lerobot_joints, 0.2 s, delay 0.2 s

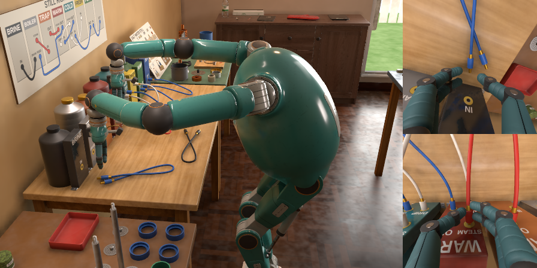R joints 115 30 -72 44 91 -94 -55, 651 -64 141, 0 1 -100, -7 100 1, 7, tips 0 -15 145, 12 8 146, -12 11 147. L joints 98 64 -70 78 87 -87 -35, 604 294 73, 4 7 -100, -32 95 5, 26, tips 0 22 145, 12 -21 146, -12 -21 146. Torso joints 404. Base. Camera 18 1474 821, 16 -88 -45, -98 -17 -2
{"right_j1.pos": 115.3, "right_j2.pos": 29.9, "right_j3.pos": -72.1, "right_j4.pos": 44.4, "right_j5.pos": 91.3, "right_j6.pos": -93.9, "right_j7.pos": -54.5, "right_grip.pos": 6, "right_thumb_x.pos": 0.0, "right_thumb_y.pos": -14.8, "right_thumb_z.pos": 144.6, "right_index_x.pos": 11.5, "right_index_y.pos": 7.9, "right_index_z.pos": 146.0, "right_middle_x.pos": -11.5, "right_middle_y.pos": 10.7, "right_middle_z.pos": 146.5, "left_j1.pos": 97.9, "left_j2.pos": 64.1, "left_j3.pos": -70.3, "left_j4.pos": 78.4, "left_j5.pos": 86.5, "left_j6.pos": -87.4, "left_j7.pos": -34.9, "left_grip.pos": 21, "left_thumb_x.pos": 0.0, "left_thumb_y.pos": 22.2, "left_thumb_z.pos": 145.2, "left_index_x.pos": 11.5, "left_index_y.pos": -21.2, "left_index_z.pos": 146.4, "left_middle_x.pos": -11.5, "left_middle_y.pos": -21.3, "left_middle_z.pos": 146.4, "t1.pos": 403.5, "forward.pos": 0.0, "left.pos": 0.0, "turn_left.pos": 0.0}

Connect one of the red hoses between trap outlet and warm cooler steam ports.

{"right_j1.pos": 114.9, "right_j2.pos": 31.0, "right_j3.pos": -72.1, "right_j4.pos": 46.9, "right_j5.pos": 89.1, "right_j6.pos": -90.5, "right_j7.pos": -52.7, "right_grip.pos": 0, "right_thumb_x.pos": 0.0, "right_thumb_y.pos": 17.1, "right_thumb_z.pos": 125.6, "right_index_x.pos": 11.5, "right_index_y.pos": -17.0, "right_index_z.pos": 132.0, "right_middle_x.pos": -11.5, "right_middle_y.pos": -16.3, "right_middle_z.pos": 132.5, "left_j1.pos": 97.9, "left_j2.pos": 63.8, "left_j3.pos": -70.4, "left_j4.pos": 77.8, "left_j5.pos": 86.5, "left_j6.pos": -87.3, "left_j7.pos": -35.2, "left_grip.pos": 21, "left_thumb_x.pos": 0.0, "left_thumb_y.pos": 22.2, "left_thumb_z.pos": 145.2, "left_index_x.pos": 11.5, "left_index_y.pos": -21.4, "left_index_z.pos": 146.2, "left_middle_x.pos": -11.5, "left_middle_y.pos": -21.2, "left_middle_z.pos": 146.5, "t1.pos": 403.6, "forward.pos": 0.0, "left.pos": 0.0, "turn_left.pos": 0.0}
